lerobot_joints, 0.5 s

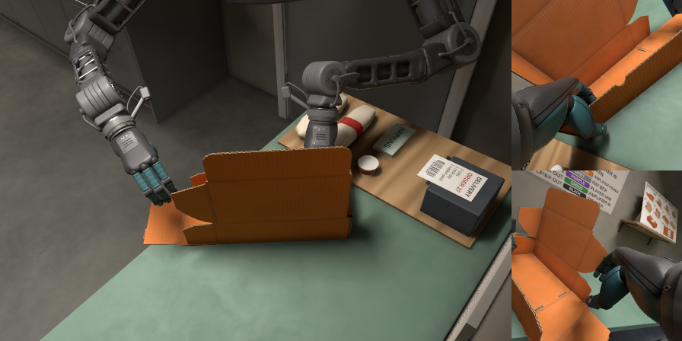R joints 2 54 -6 113 71 -40 -3, 544 -284 948, 26 36 -89, 86 33 38, 42, tips 15 18 125, 21 75 125, 4 75 125, -13 75 121. L joints 39 27 -65 112 17 -83 58, 478 17 860, -2 0 -100, -98 18 2, 31, tips 15 -23 124, 21 -68 126, 4 -69 125, -12 -70 122. Torso joints 354. Base. Camera 1120 -81 1608, -67 -3 -74, 5 100 -8
{"right_j1.pos": 1.7, "right_j2.pos": 54.1, "right_j3.pos": -6.3, "right_j4.pos": 112.6, "right_j5.pos": 70.8, "right_j6.pos": -40.4, "right_j7.pos": -2.6, "right_grip.pos": 43, "right_thumb_x.pos": 15.2, "right_thumb_y.pos": 18.5, "right_thumb_z.pos": 124.7, "right_index_x.pos": 21.1, "right_index_y.pos": 75.4, "right_index_z.pos": 125.0, "right_middle_x.pos": 3.9, "right_middle_y.pos": 74.6, "right_middle_z.pos": 125.5, "right_ring_x.pos": -12.8, "right_ring_y.pos": 75.3, "right_ring_z.pos": 121.5, "left_j1.pos": 39.1, "left_j2.pos": 26.7, "left_j3.pos": -64.6, "left_j4.pos": 111.9, "left_j5.pos": 17.0, "left_j6.pos": -83.2, "left_j7.pos": 57.7, "left_grip.pos": 32, "left_thumb_x.pos": 15.2, "left_thumb_y.pos": -22.7, "left_thumb_z.pos": 124.3, "left_index_x.pos": 20.7, "left_index_y.pos": -68.4, "left_index_z.pos": 125.6, "left_middle_x.pos": 4.3, "left_middle_y.pos": -69.4, "left_middle_z.pos": 125.4, "left_ring_x.pos": -12.4, "left_ring_y.pos": -69.8, "left_ring_z.pos": 121.8, "t1.pos": 354.1, "forward.pos": 0.0, "left.pos": 0.0, "turn_left.pos": 0.0}

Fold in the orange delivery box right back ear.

{"right_j1.pos": 4.4, "right_j2.pos": 53.2, "right_j3.pos": -7.1, "right_j4.pos": 106.8, "right_j5.pos": 79.4, "right_j6.pos": -39.6, "right_j7.pos": -11.5, "right_grip.pos": 43, "right_thumb_x.pos": 15.4, "right_thumb_y.pos": 17.9, "right_thumb_z.pos": 124.1, "right_index_x.pos": 21.1, "right_index_y.pos": 75.5, "right_index_z.pos": 125.0, "right_middle_x.pos": 3.9, "right_middle_y.pos": 74.8, "right_middle_z.pos": 125.5, "right_ring_x.pos": -12.3, "right_ring_y.pos": 74.5, "right_ring_z.pos": 121.4, "left_j1.pos": 39.2, "left_j2.pos": 26.4, "left_j3.pos": -65.5, "left_j4.pos": 109.4, "left_j5.pos": 18.6, "left_j6.pos": -82.1, "left_j7.pos": 57.5, "left_grip.pos": 15, "left_thumb_x.pos": 15.3, "left_thumb_y.pos": -30.1, "left_thumb_z.pos": 124.3, "left_index_x.pos": 20.7, "left_index_y.pos": -56.8, "left_index_z.pos": 125.6, "left_middle_x.pos": 4.3, "left_middle_y.pos": -59.7, "left_middle_z.pos": 125.5, "left_ring_x.pos": -12.4, "left_ring_y.pos": -58.1, "left_ring_z.pos": 121.9, "t1.pos": 354.6, "forward.pos": 0.0, "left.pos": 0.0, "turn_left.pos": 0.0}
